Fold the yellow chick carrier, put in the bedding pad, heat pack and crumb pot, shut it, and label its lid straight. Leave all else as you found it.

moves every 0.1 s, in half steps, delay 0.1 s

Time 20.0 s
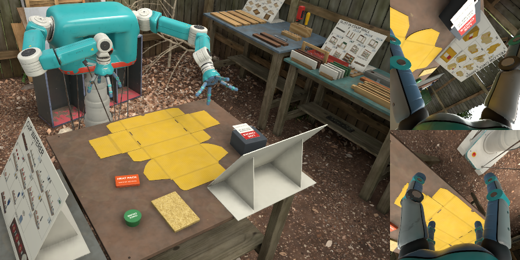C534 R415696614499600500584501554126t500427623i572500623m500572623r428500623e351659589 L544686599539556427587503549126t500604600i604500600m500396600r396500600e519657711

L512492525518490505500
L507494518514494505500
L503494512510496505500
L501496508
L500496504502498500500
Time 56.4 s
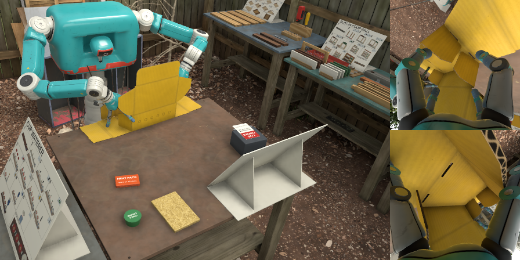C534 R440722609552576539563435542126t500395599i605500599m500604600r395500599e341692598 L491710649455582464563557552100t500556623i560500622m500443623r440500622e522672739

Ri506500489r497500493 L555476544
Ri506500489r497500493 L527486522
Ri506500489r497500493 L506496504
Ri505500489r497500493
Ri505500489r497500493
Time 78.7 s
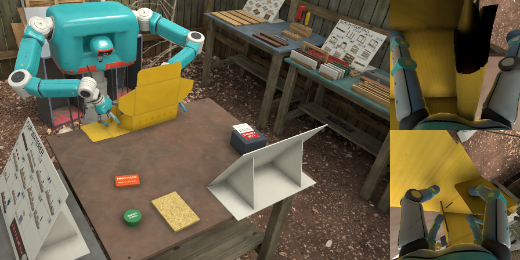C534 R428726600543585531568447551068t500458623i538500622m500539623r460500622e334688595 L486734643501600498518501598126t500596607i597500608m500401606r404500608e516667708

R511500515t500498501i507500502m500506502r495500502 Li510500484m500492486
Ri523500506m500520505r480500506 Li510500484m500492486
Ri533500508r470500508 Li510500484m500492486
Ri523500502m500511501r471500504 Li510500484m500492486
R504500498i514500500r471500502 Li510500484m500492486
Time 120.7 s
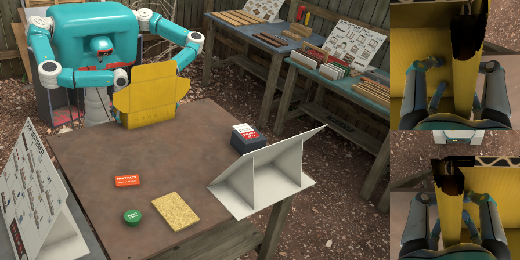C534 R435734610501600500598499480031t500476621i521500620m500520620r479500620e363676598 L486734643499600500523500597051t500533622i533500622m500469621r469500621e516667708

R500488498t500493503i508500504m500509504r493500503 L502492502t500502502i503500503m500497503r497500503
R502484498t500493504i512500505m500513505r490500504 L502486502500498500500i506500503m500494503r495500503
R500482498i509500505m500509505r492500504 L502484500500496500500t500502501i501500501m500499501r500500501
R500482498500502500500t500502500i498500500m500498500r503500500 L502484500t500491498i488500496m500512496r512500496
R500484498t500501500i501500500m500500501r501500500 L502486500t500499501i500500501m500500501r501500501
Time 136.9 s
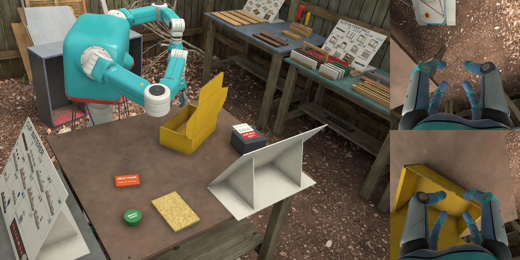C534 R498699600500600500566500575047t500470623i530500623m500530623r470500623e482659531 L491700708500600500425500566047t500530624i530500623m500470623r469500623e462649775

R485504449500512500500t500493500i507500500m500506500r493500500 B500500500
R471508396500524500500t500495500i505500500m500505500r495500500
R464512373500528500500t500488500i512500500m500512500r487500500
R462510377500528500500t500496500i504500500m500504500r495500500
R466510379500530500500t500490500i511500500m500510500r489500500
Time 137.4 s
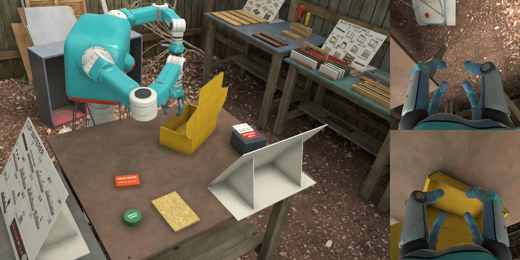C534 R494701583500600500576500565060t500463623i536500623m500536623r464500623e467656516 L491700708500600500425500566047t500530624i530500623m500470623r469500623e463649775

R470512378500528500500t500497500i505500500m500504500r496500500
R470512376500528500500t500489500i512500500m500512500r489500500
R472512378498526500500t500497500i504500500m500504500r496500500
R484516379498522500500t500490500i510500500m500511500r490500500
R498522380500518500500t500497500i504500500m500504500r496500500
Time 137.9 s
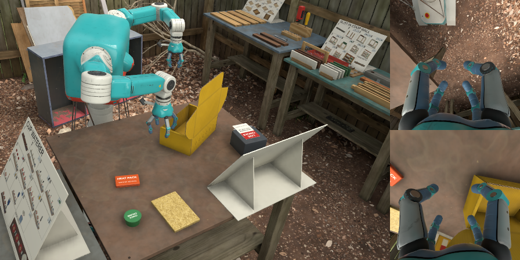C534 R485705550500600500590500544083t500451623i548500623m500548623r452500623e433633503 L491700708500600500425500566047t500530624i530500623m500470623r469500623e462649775

R514528383500512500500t500489500i511500500m500511500r489500500
R526532385498508500500t500495500i503500500m500503500r497500500
R536536386498508500500t500490500i510500500m500510500r490500500
R542536386500510500500t500496500i502500500m500502500r498500500
R542532384500518500500t500492500i509500500m500509500r491500500
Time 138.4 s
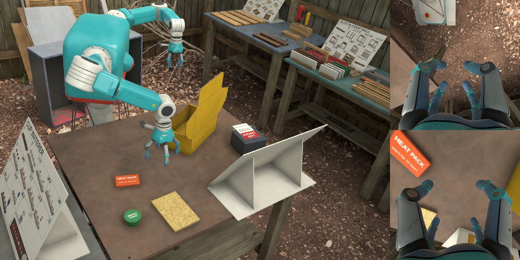C534 R490713518500600500594500533103t500441623i558500623m500558623r442500623e427627504 L491700708500600500425500566047t500530624i530500623m500470623r469500623e462649775

R540526384498526500500t500496500i502500500m500502500r498500500
R538520382498536500500t500493500i510500500m500510500r490500500
R538516382498544500500t500496500i503500500m500503500r497500500e540560497
R535514388498544500500t500492499i509500499m500510499r490500499e550556503
R533510396498542500500t500487493i515500493m500515493r485500493e558562508
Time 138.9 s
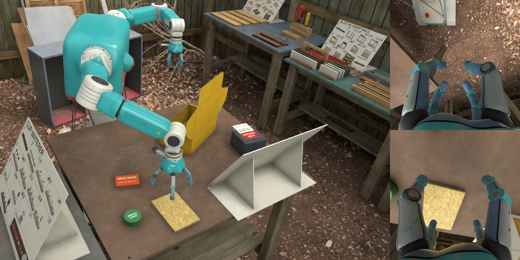C534 R501720486500600501600500506124t500431623i568500624m500568624r432500624e435642502 L491700708500600500425500566047t500530624i530500623m500470623r469500623e462649775

R521506425498532500500t500479487i522500487m500522487r478500487
R508502466t500478484i524500484m500524484r476500484
Rr483500488
hold
hold
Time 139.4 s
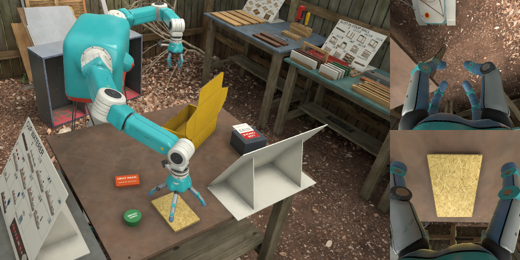C534 R506722471500600500599500484126t500404607i595500609m500595609r404500609e444652504 L491700708500600500425500566047t500530624i530500623m500470623r469500623e462649775

R498518504
R495546510
R493558510500502500500
R496554506
R498546504
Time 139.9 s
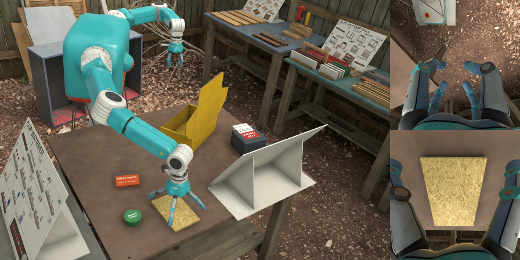C534 R505731472500600500599500484126t500403606i596500608m500598606r402500606e444655504 L491700708500600500425500566047t500530624i530500623m500470623r469500623e462649775

R500542502
R498528500
R498510500
hold
Ri502500499
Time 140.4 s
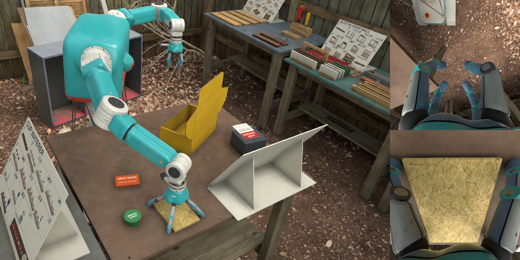C534 R505739472500600500599500483126t500402606i597500607m500599606r401500606e446661505 L490700708500600500425500566047t500530624i530500623m500470623r469500623e462649775

Rt500501501i500500501r501500501
R498504500t500505504i495500504m500495504r506500504
R498500500i497500502
R498498500i501500499m500494504r506500504
R498498502i504500496m500494504r506500504
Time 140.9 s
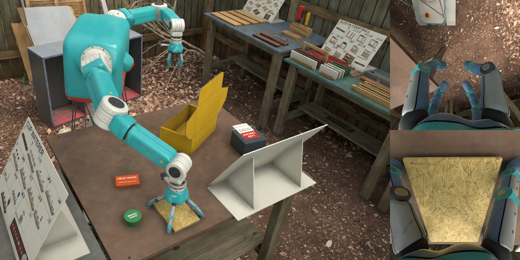C534 R505738472500600499599500483126t500403606i598500607m500598607r403500608e446660504 L491700708500600500425500566047t500530624i530500623m500470623r469500623e462649775

R498496502i504500496m500494504r506500504
R498494502t500497498i501500499m500495504
R498494502m500495504r505500504
R498492502i499500501m500495503r505500504
Rm500497502r504500503
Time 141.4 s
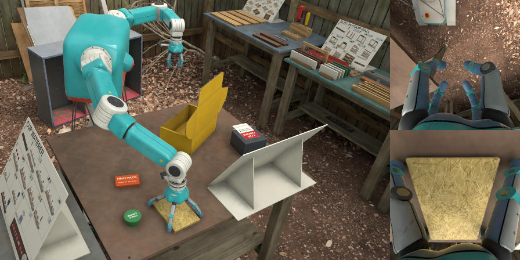C534 R505737472500600499599500483126t500405608i600500605m500591611r409500611e445659504 L491700708500600500425500566047t500530624i530500623m500470623r469500623e462649775

R500494500t500499499m500497502
R500496500m500494504r497500497
Ri504500495m500494504
Rm500494504
Ri504500496m500494504
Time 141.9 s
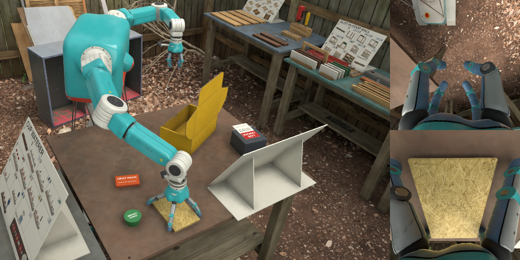C534 R505736472500600500599500483126t500402606i599500606m500586615r411500613e445659504 L491700708500600500425500566047t500530624i530500623m500470623r469500623e462649775

R498482500m500494504
R498456500m500493504
R495442514500508500500m500493504
R488442533500518500500m500494503
R480452563502534500500m500495503
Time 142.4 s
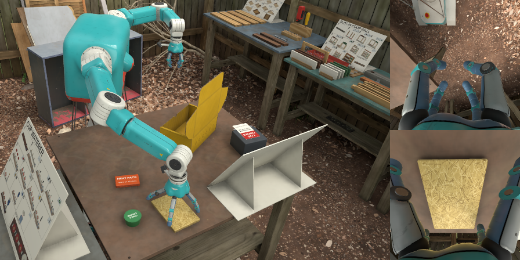C534 R505729473500600500598500481126t500402606i603500602m500579620r410500612e443654503 L491700708500600500425500566047t500530624i530500623m500470623r469500623e462649775

R472462592502552500500m500495502
R465468610502558500500m500496502
R462468618502556500500m500496501
R460468620502548500500m500494501
R458466618502538500500m500495500
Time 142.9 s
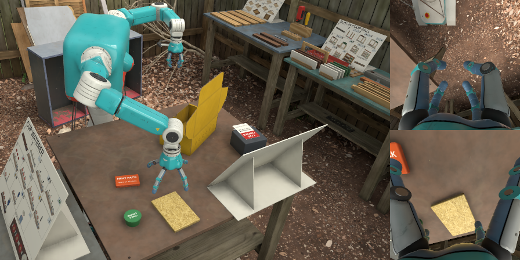C534 R498720495500600500584500445126t500402606i603500601m500572623r410500612e431636502 L491700708500600500425500566047t500530624i530500623m500470623r469500623e462649775

R458462616502526500500m500496500
R458458614502514500500m500496500
R467462612502506500500m500496500
R479468609502506500500m500496500
R499476602502510502500m500496500
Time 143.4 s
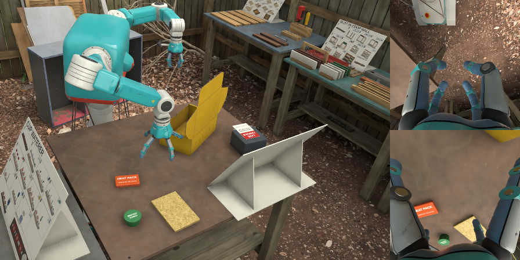C534 R487710529501600500566499425126t500402606i603500601m500564624r410500612e426625505 L491700708500600500425500566047t500530624i530500623m500470623r469500623e462649775

R519484599502514502500m500496500
R538492599500518500500e587594494
R550498597500522500500m500496500e607594513
R556500596500524500500
R556502594502524500500m500496500
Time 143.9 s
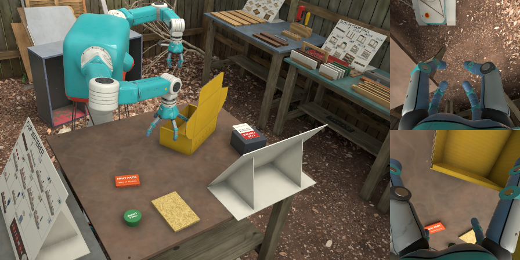C534 R493707556500600500555499417126t500402606i603500601m500558624r410500612e444644504 L491700708500600500425500566047t500530624i530500623m500470623r469500623e462649775

R556502594502522500500m500496500
R556502596500522500500m500496500
R556502596500522500500m500496500
R556500596500524500500m500496500
R540498569500518498500m500496500
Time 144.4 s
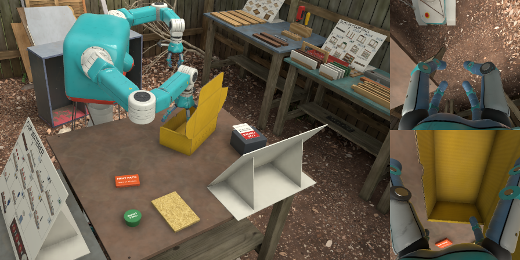C534 R507708580500600500538500407126t500402606i603500601m500553624r410500612e472661521 L491700708500600500425500566047t500530624i530500623m500470623r469500623e462649775

R516498531m500496500
Rm500496500
Rm500496500
Rm500496500
R500498500m500495500
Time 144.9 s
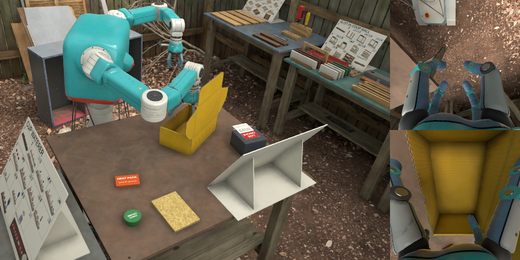C534 R514708591500600500528500404126t500402606i603500601m500547623r410500612e479663529 L491700708500600500425500566047t500530624i530500623m500470623r469500623e462649775

Rm500495500
Rm500495500
Rm500495500
Rm500495500
Rm500495500
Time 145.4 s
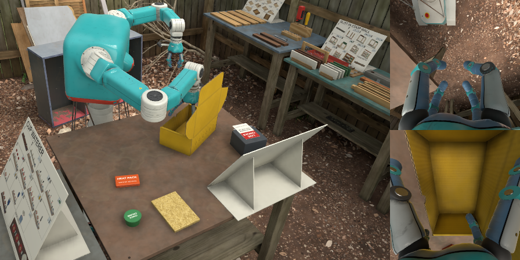C534 R514708591501600500528500404125t500402606i603500601m500541624r410500612e479663529 L491700708500600500425500566047t500530624i530500623m500470623r469500623e462649775

Rm500494500
Rm500494500
Rm500494500
Rm500494500
Rm500494500
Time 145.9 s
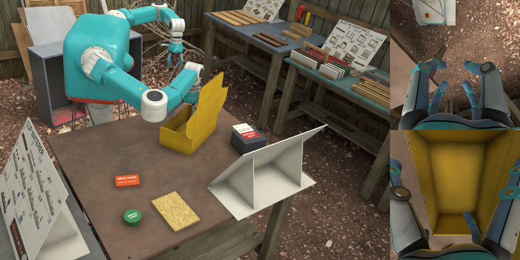C534 R514708591500600500528500404117t500402606i603500601m500533624r410500612e479663529 L491700708500600500425500566047t500530624i530500623m500470623r469500623e462649775

Rm500494500
Rm500494500
R502506498m500494500
R506522494m500494500
R509540493m500494500
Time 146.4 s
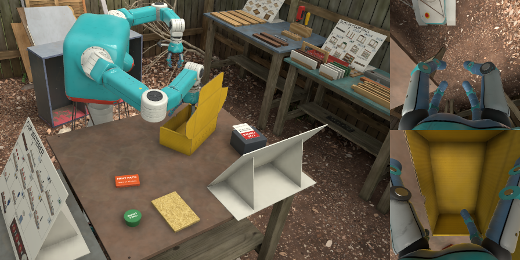C534 R515709591501600500528500404109t500402606i603500601m500524624r410500612e479664529 L491700708500600500425500566047t500530624i530500623m500470623r469500623e462649775

R504554494m500494499
R502562498m500494499
R500564500m500494500
R496574498t500501501m500495500
R498584494t500501501m500495500
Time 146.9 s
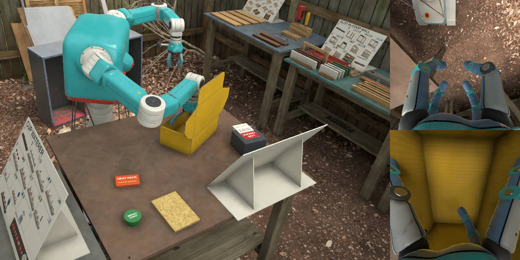C534 R516720591501600505530505405104t500399603i603500601m500516623r410500612e477670528 L490700708500600500425500566047t500530624i530500623m500470623r469500623e462649775

R503586492t500501502m500494500
R506496500498500500500t500501502m500495500
Rt500502502m500494500
R502492504m500494500
Rt500499498i500500499m500497499r501500500
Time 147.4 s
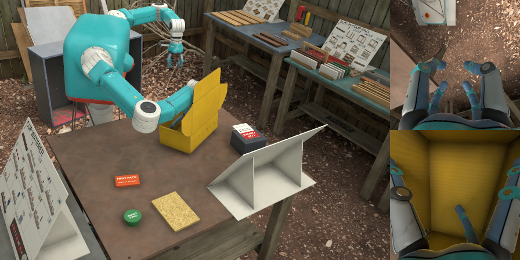C534 R517724592498598518533518407098t500397602i602500603m500508624r410500612e473673525 L491700708500600500425500566047t500530624i530500623m500470623r469500623e462650775

Rt500501501i498500502m500495496r505500503
R498506494t500497498
R498506494i500500501r504500503
Rt500501501i497500503m500497498r505500503
Rt500505505i492500507m500492495r511500505
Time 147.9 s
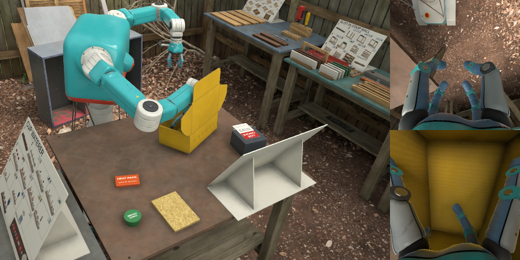C534 R517723592499599513532513406092t500397601i600500605m500502620r414500614e474672526 L491700708500600500425500566047t500530624i530500623m500470623r469500623e462649775

R498498500t500506506i490500508m500489493r513500506
Rt500506506i493500505m500492495r511500505
R498500498496500500500t500507507i494500503m500494497r509500504
Rt500507507i497500502m500497500
R498502498i499500500r504500502
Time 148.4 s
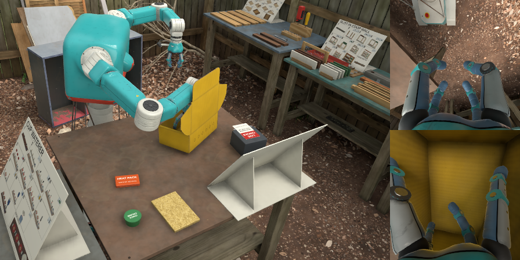C534 R516723592499599513532512406080t500399603i585500618m500492614r429500621e475672527 L491700708500600500425500566047t500530624i530500623m500470623r469500623e462649775

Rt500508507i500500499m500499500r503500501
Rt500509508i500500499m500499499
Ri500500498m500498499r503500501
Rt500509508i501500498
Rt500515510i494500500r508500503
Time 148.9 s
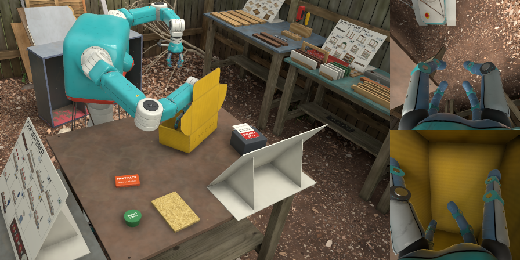C534 R516722592499599513532513406076t500400604i579500621m500490614r433500623e475672527 L491700708500600500425500566047t500530624i530500623m500470623r469500623e462649775

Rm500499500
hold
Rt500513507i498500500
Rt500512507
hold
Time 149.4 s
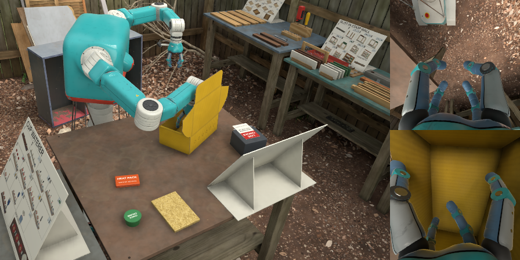C534 R517721593499599515532515406070t500405608i573500621m500488614r441500626e475672526 L490700708500600500425500566047t500530624i530500623m500470623r469500623e462649775

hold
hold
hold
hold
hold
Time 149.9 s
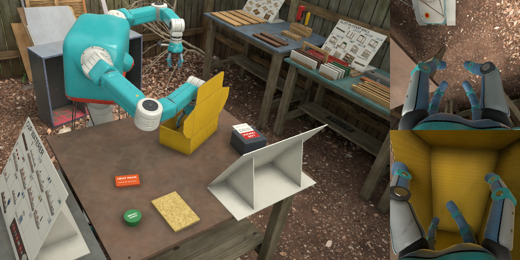C534 R517721593499599516531516406068t500407610i572500621m500488614r441500626e475672526 L490700708500600500425500566047t500530624i530500623m500470623r469500623e462649775

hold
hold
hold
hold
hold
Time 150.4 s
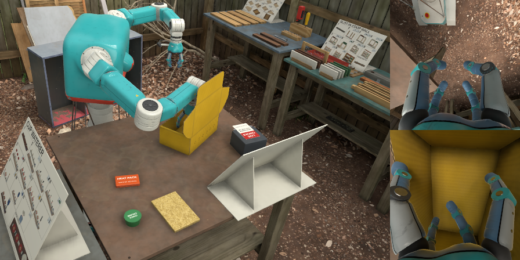C534 R517721593499599516531516406068t500407610i572500621m500488614r441500626e475672526 L490700708500600500425500566047t500530624i530500623m500470623r469500623e462649775

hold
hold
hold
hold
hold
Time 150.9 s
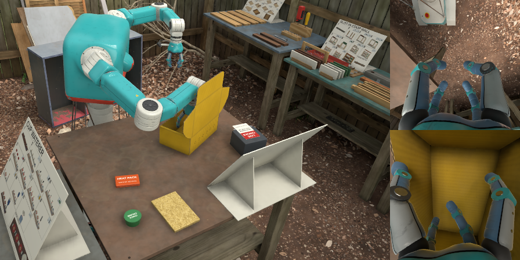C534 R517721593499599516531516406068t500407610i572500621m500488614r441500626e475672526 L490700708500600500425500566047t500530624i530500623m500470623r469500623e462649775

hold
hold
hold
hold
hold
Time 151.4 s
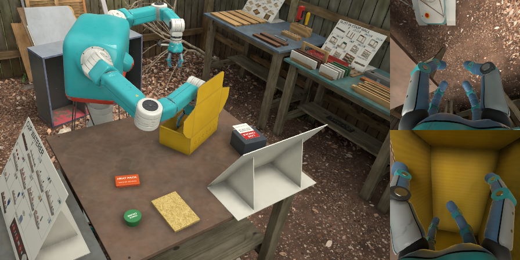C534 R517721593499599516531516406068t500407610i572500621m500488614r441500626e475672526 L490700708500600500425500566047t500530624i530500623m500470623r469500623e462649775

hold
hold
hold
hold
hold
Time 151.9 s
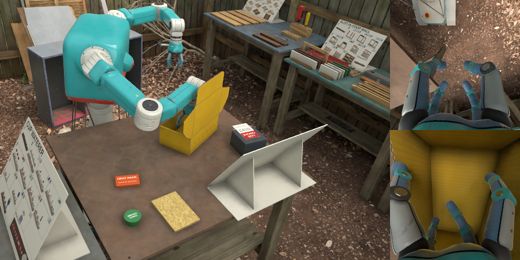C534 R517721593499599516531516406068t500407610i572500621m500488614r441500626e475672526 L490700708500600500425500566047t500530624i530500623m500470623r469500623e462649775

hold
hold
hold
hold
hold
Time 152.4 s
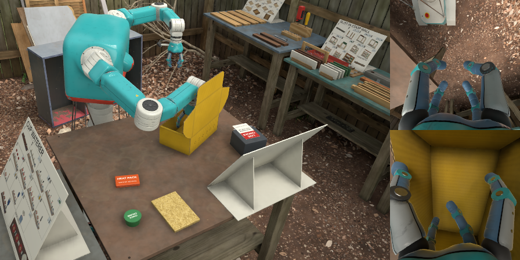C534 R517721593499599516531516406068t500407610i572500621m500488614r441500626e475672526 L490700708500600500425500566047t500530624i530500623m500470623r469500623e462649775

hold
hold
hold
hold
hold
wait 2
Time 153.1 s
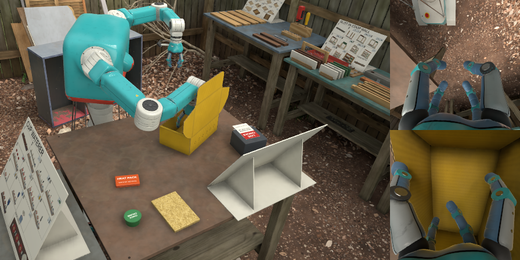C534 R517721593499599516531516406068t500407610i572500621m500488614r441500626e475672526 L490700708500600500425500566047t500530624i530500623m500470623r469500623e462649775

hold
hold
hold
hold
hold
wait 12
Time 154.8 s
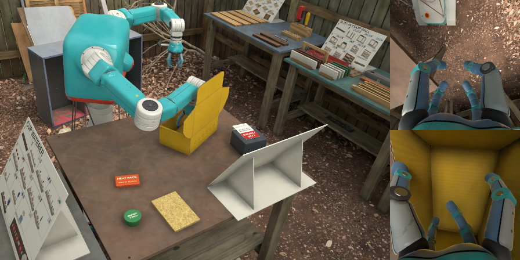C534 R517721593499599516531516406068t500407610i572500621m500488614r441500626e475672526 L490700708500600500425500566047t500530624i530500623m500470623r469500623e462649775

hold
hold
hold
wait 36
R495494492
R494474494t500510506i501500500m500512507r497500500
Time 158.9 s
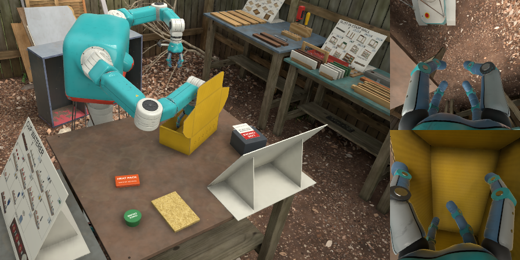C534 R517721593499599516531516406067t500407610i572500621m500488614r441500626e475672526 L490700708500600500425500566047t500530624i530500623m500470623r469500623e462649775

R492458497488500497500t500505503i509500496m500549516r484500495
R488448501486502497500t500507504i487500502m500560510r501500497
R470450494480502499500t500518509i492500503m500560503r497500498
R449458477474500498500t500519508i485500503m500535495r507500499
R434470438482488499500t500511505i500500501m500526496r496500500
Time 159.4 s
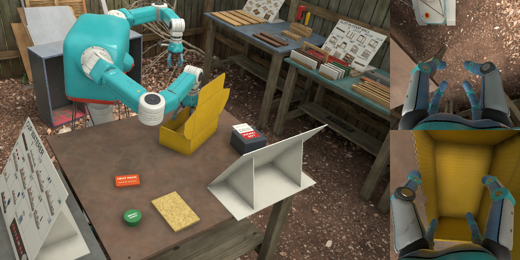C534 R513711592500600505530505405107t500421619i567500622m500542628r437500624e477666527 L491700708500600500425500566047t500530624i530500623m500470623r469500623e462649775

R426482403494472500500t500503501m500514497
R421488387498464502500t500492498i512500498m500517496r487500498e388438406
R421488385500462502500t500495499i503500500m500505499r497500500
R425488387500462502500t500492498i508500498m500510498r491500498
R427490385500462502500t500500501i500500501m500501501r499500501
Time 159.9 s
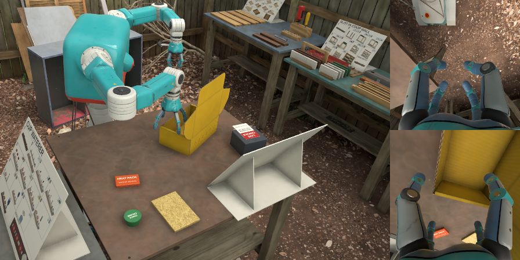C534 R494706567501600497552497415126t500427622i572500622m500571622r429500623e454651508 L491700708500600500425500566047t500530624i530500623m500470623r469500623e462649775

R442494384500468502500t500494497i508500496m500508496r492500496
R462500383498474500500t500499499i502500499m500501499r499500499
R486510381498480500500t500491494i510500494m500509494r491500494
R506518378500486500500t500499499i502500499m500502499r498500499
R528524376500490500500t500492495i509500494m500509494r491500494
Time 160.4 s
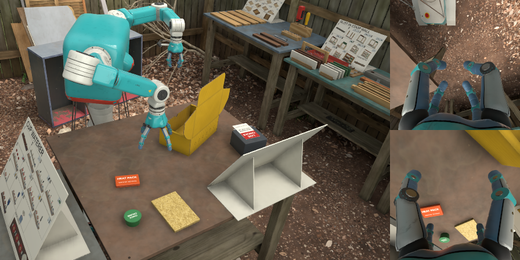C534 R482707532500600497574498433126t500420618i580500619m500580619r420500619e424622506 L491700708500600500425500566047t500530624i530500623m500470623r469500623e462649775

R542530375498490500500t500499500i502500499m500502499r498500499
R548532375498484500500t500491493i510500493m500510493r490500493
R548530375498476500500t500498498i502500498m500502498r498500498
R548528375498462502500t500491492i510500493m500510493r490500493
R548526375498452502500t500497497i504500497m500504497r496500497
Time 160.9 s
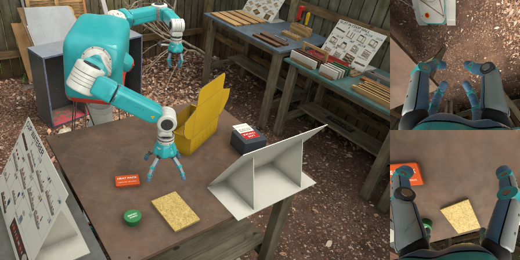C534 R494715498500600497584498446126t500413613i587500614m500587614r413500614e427629504 L491700708500600500425500566047t500530624i530500623m500470623r469500623e462649775

R548522381498448500500t500489492i512500491m500512491r488500491
R545520389498448500500t500487489i514500487m500514487r486500487
R531512426498464500500t500488491
R514506471498484500500
hold
